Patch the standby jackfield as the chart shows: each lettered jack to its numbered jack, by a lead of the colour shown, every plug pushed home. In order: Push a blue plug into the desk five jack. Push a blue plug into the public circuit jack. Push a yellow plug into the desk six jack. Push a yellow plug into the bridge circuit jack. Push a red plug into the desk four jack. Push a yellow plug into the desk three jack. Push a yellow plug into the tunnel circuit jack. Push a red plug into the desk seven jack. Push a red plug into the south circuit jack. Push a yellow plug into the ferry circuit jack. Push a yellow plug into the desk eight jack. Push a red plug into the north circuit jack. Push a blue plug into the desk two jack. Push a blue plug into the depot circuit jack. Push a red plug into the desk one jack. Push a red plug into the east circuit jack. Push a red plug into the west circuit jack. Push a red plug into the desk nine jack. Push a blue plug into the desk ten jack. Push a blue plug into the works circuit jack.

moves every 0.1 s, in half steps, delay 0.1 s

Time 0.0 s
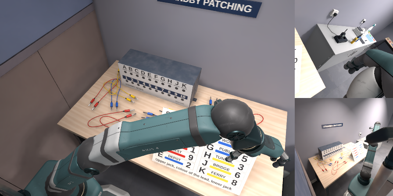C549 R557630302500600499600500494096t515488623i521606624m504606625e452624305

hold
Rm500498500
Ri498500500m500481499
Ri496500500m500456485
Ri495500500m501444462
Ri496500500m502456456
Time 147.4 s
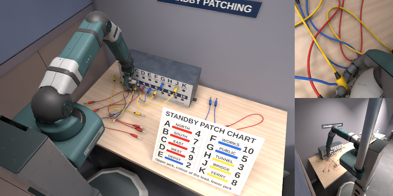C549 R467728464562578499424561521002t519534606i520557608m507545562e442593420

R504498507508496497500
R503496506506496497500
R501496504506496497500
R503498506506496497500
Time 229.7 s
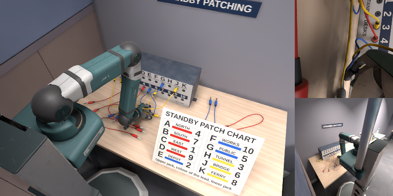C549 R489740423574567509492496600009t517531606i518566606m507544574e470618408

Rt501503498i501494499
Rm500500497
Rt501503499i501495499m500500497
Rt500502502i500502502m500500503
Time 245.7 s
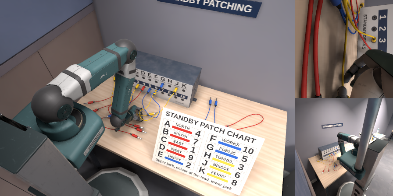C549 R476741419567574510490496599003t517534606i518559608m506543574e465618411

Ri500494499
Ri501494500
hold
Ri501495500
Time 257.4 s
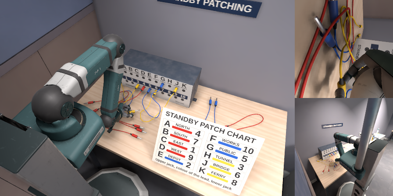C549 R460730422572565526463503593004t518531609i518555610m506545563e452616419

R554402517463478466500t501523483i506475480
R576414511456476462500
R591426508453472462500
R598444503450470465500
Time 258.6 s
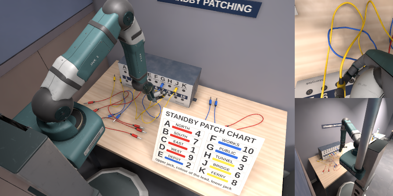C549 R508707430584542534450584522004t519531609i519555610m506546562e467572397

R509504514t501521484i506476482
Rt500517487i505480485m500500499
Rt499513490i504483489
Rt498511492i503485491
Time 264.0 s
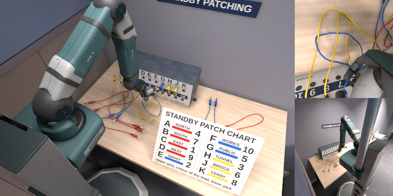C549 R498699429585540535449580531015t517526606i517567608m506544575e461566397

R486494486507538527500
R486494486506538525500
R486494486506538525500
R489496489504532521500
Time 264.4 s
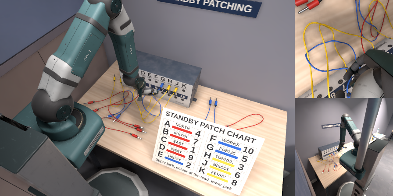C549 R494699425582556514445567550014t517527606i517567608m506544574e459561395

R491498492502524516500
R496498496500514508500
R499498499
hold
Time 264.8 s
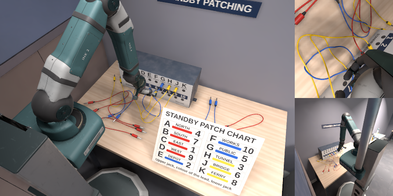C549 R492699422576565500448560561014t517527606i517567608m506544574e458559393

hold
R497504497501510504500
R494506494502524513500
R491510489503540523500
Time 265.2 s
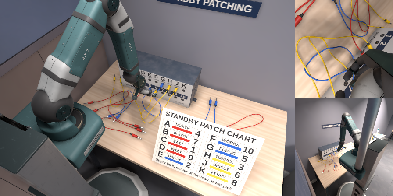C549 R492699422574568496450558564014t517527606i517567608m506544574e458559393

R490512487504552527500
R487514485503558528500
R487514485503562528500
R486514483502564527500
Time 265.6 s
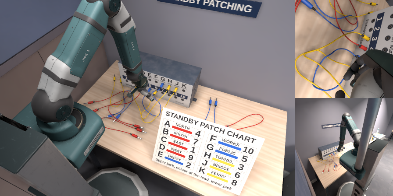C549 R489702418553581473468548582014t517527606i517567608m506544574e459559393

R486516483500564525500
R487516485499564524500
R487514485497564523500
R487514485499564521500
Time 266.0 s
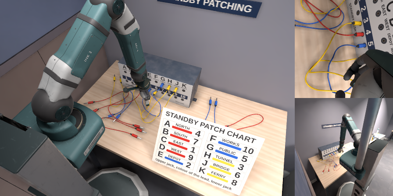C549 R485706413519588456501545589014t517527606i517567608m506544574e461561393

R487516482497566520500
R487516482496566518500
R489514483494566517500
R486514483493566516500
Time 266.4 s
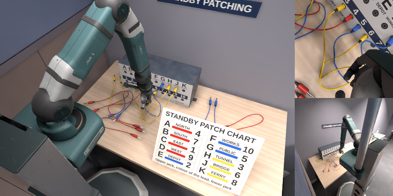C549 R480709410484587453537550579014t517527606i517567608m506544574e465564393

R486516483492566514500
R487516482492566514500
R486514480490566513500
R486514480489566511500
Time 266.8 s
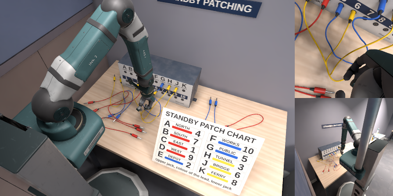C549 R476712406453581464563559550014t517527606i517567608m506544574e468567392

R484514482487566510500
R484516482486566509500
R484516482484566507500
R484514482483566506500
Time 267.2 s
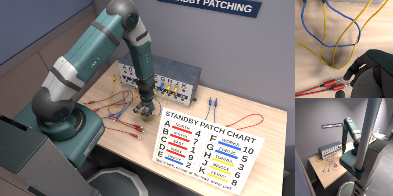C549 R472715403434574485574567508014t517527606i517567608m506544574e471570392

R484514485483560506500
R489508492489538503500
hold
R497500500
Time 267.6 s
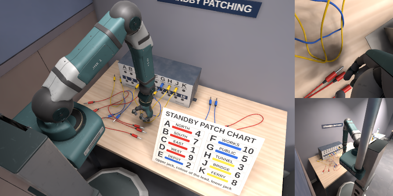C549 R470717401430571502569568476014t517527606i517567608m506544574e473573392

hold
R499502499499504501500
R493506493490526501500
R486512486482550502500
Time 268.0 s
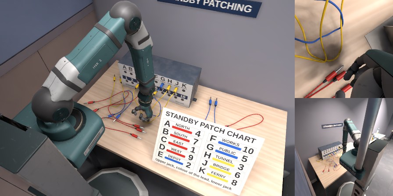C549 R469718400430571503568568473014t517527606i517567608m506544574e473573392

R483516483477562500500
R481516482475564500500
R481514482473562499500
R480516483472562497500
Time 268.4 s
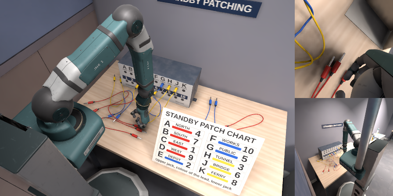C549 R466721397435573522546561435014t517527606i517567608m506544574e474576393

R480516483467560496500
R480516483466560495500
R481516485466558492500
R481516485463556489500
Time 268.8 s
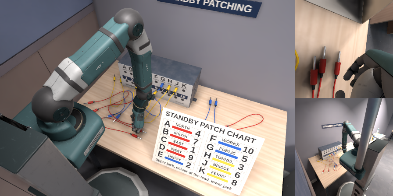C549 R462725394451582530512541409014t517527606i517567608m506544574e474580395

R480516483462556488500
R480516483460554486500
R480518483459550485500
R481516485460546483500
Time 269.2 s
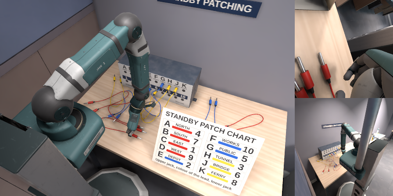C549 R459729390470593521476514404014t517527606i517567608m506544574e472586400

R486512489467536485500
R491510492477526489500
R496506493487514493500
R500502497496504499500
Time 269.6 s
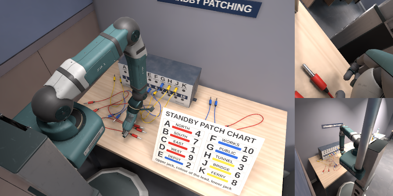C549 R457732387483598506454497411014t517527606i517567608m506544574e470592404

hold
hold
R516512493500508500500
R530524487500514500500
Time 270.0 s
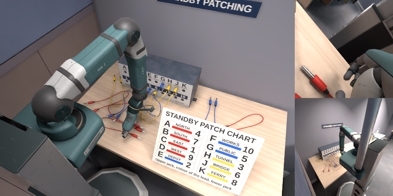C549 R457732386483598505453497412014t517527606i517567608m506544574e470592404

R530534487500514500500
R521538493500508500500
R510536499500504500500
R503528500
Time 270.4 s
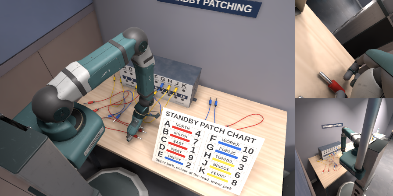C549 R463739384483598507445496417014t517527606i517567608m506544574e477599400

R500516500
hold
hold
hold
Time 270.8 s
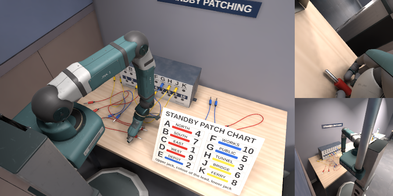C549 R463742384483598507445496417014t517527606i517567608m506544574e477603400

Rt501505500i501495500
R500500500
hold
Ri500495500
Ri500495500
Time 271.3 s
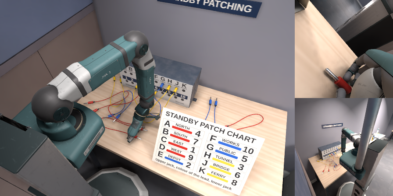C549 R463742384483598507445496417008t518531606i518563607m506544574e477603400

Rt500497500
Ri501495500
Rt500501500i500499500
Rt500505499i500498499m500500498
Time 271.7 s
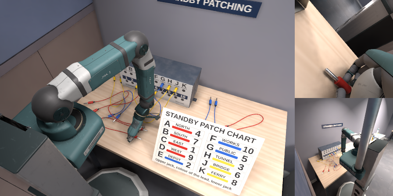C549 R463742384483598507445496417007t518529606i518559608m506544574e477603400

Rt500506498i500498498m500500497
Ri501497498m500500497
Rt500504499i501495498m500500497
R500496500t500504499i501494498m500500497
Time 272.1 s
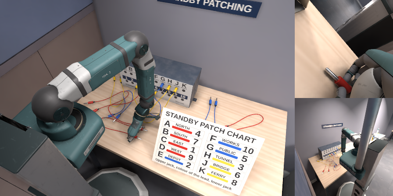C549 R463742384483598507445496417003t518533606i518558607m506544572e477603400

R500478500t500505498i501493497m500500497
R500460500503498500500m500500497
R499448504510490501500t500507497i501492496m500500497
R497448509518480501500m500500497
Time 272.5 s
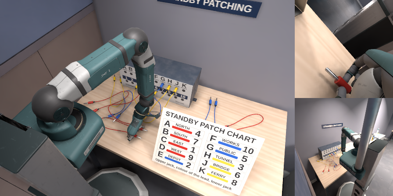C549 R463737384483598507445497416003t518533606i518558608m506544568e477598400

R497466514530468504500
R499484516537458505500t501506497m500500497
R497494517538452504500
R497494517538450501500
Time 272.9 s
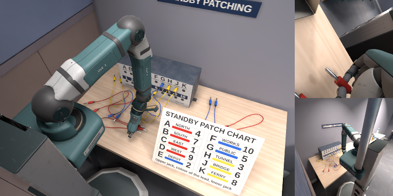C549 R462730387478595523465514407003t517533606i518558608m506544565e475587398

R496494518537448500500m500501499
R499494518535446498500
R499496518533446498500
R499496518530446496500
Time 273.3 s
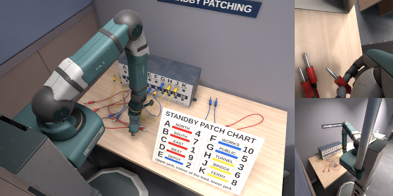C549 R461728392465586537502540408003t518533606i518558608m506545563e473582397

R496494518530444493500
R497494520528442491500
R499494518525442488500
R500496517523444489500
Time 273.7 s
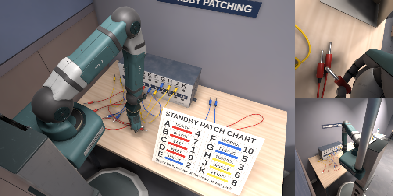C549 R460727396453580537540557428003t518533606i518558608m506545563e472580397

R500496517521442487500
R499498518520442486500
R497502520518442484500
R496504518515442481500
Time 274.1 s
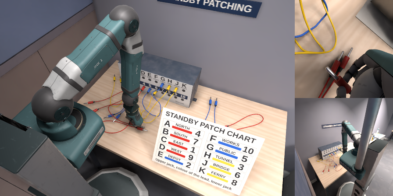C549 R459726400447580528570560462003t518533606i518558608m506545563e470579398

R497504520515442479500
R497506520514442477500
R496506518511442477500
R494506520510444476500
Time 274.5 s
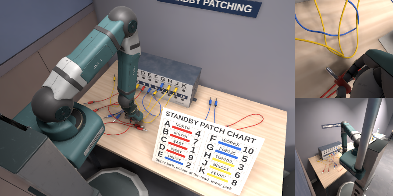C549 R459727404449585514586551503003t518533606i518558608m506545563e469581401

R496506521510444476500
R494506520508444474500
R494506520508444472500
R494506520508448472500
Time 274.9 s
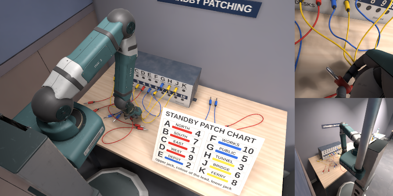C549 R459729407463593500584533543003t518533606i518558608m506545563e466585405

R496504513504468482500
hold
hold
hold
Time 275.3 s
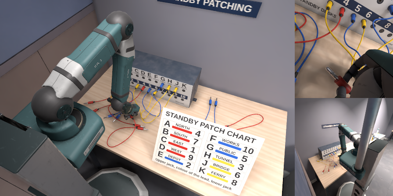C549 R459730410477597496574521564003t518533606i518558608m506545563e465588407

R497502509503478486500
R494504517504456473500
R494506520504448467500
R494506520504448465500
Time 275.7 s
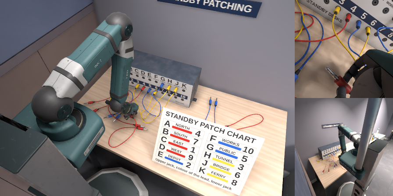C549 R459731411487599494565513575003t518533606i518558608m506545563e463590409

R494514517504452465500
R496522516503460469500
R496532510503476480500
R497540506503490491500
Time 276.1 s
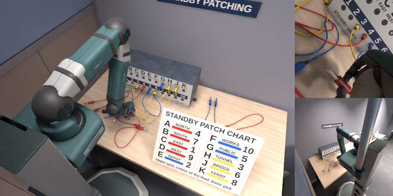C549 R459733415514599496536498593003t518533606i518558608m506545563e460598413

R497538500501502501500
R499530499503510508500
R500516500506520514500t499506497
R501506499510528518500
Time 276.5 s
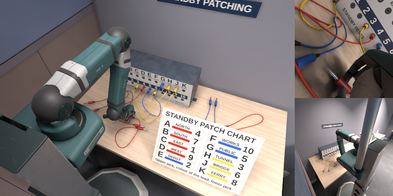C549 R459741416515599498535496594003t518533606i518558608m506545563e460607414

R501500499511532520500
R501500499511532520500
R501500499513532521500
R499502499514532520500
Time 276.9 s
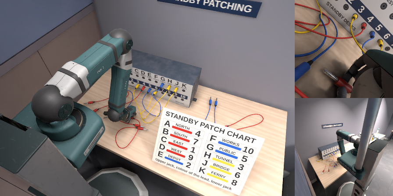C549 R459742416501600504555496583003t517534606i518558608m506545563e462608413

R499502499516530518500
R501502499517530517500
R501502499519530515500
R500502497520530517500
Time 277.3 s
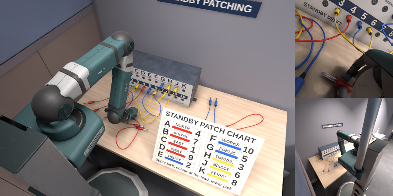C549 R458742416489598517573496568003t516534606i518558608m506545563e463610413

R500502497521528515500
R500504497523528514500
R499504499526526514500
R499504499527526513500
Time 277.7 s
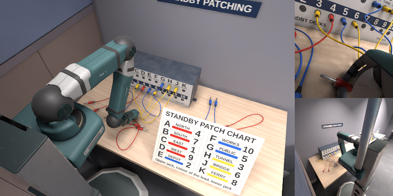C549 R458742416484592535587496550003t516534606i518558608m506545563e464615412

R499504499528524511500
R499504499530522512500
R499504499527520510500
R500504497524516507500
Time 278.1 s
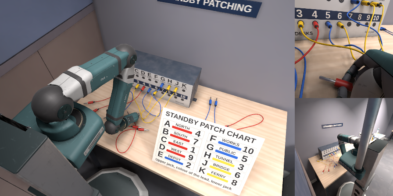C549 R458741417484581556594496533002t516534606i518558608m506545563e464624411

R500504500514508503500
R500504500
hold
R500504500500500500500
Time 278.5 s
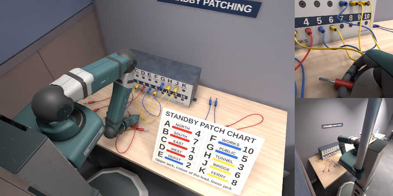C549 R458741417486574565597496525003t516534606i518558608m506545563e464629410

Rt501507497i502489494
Rt502514493i503483490m500500501
R500500500t503520489i505479485
R500482500
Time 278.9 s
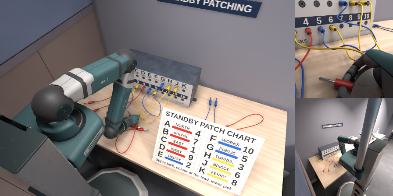C549 R458741417486574565597497525002t517534606i518558607m506545563e464629410

R500462500501502501500t504521488
R507442499499508510500m500500499
R517434497494514520500
R528440494489524531500
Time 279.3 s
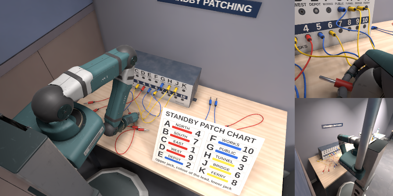C549 R458734417485574565597500523002t516534606i519557607m506545564e465621411

R535452490488534541500
R540458488486540545500
R540460488483542545500
R540460488483542543500
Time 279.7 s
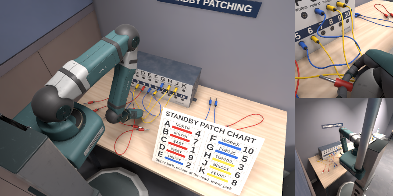C549 R465723415479574564596528499002t517534606i519557607m506545563e470597406

R542460491482542541500
R554464500482542538500
R567470512483540534500
R577490536487526521500
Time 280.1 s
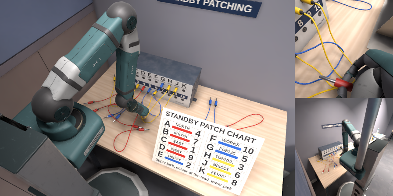C549 R474715414476575562578553466002t517534606i519557607m506545563e469574396

R581508555493510510500
R571520562
R556524560
R540522551500500500500
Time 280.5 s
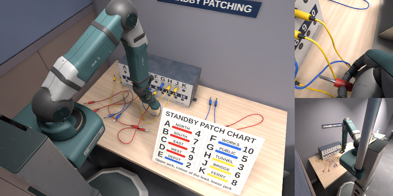C549 R489715424476576561567558454002t517534606i519557607m506545563e470572394

R526518539
R514510523t504522487i505480487
R507504507500500500500
R501500499
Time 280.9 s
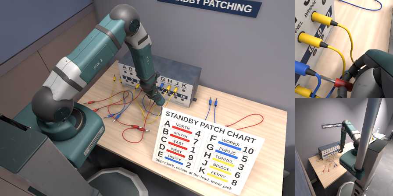C549 R495719433475576561567559454002t517534606i519557607m506545563e471578397

hold
R500500503
R506502514501504501500
R512506525501508501500
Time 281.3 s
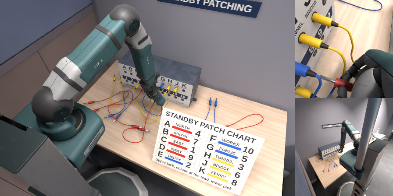C549 R496719433475576561567559454002t517534606i519557607m506545563e471578397

R517508534503508503500
R516510535503508503500
R512522525501506501500
R506534511
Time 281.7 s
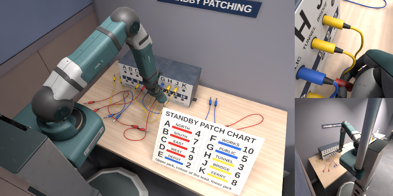C549 R499721440478574563563561451002t517534606i519557607m506545563e471581399

R501538504
R500534500
R499522499
R500508500
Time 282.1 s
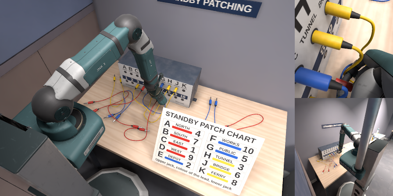C549 R499728441478574564562561451002t517534606i519557607m506545563e472588401

R503502506
R504500510
R507500513
R507500513
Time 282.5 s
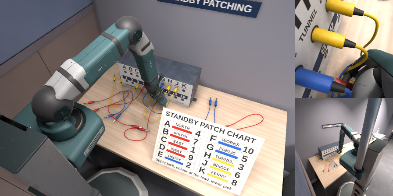C549 R500729442478574564562561451002t517534606i519557607m506545563e472590401

R503500508
R500500503500500500500
hold
hold
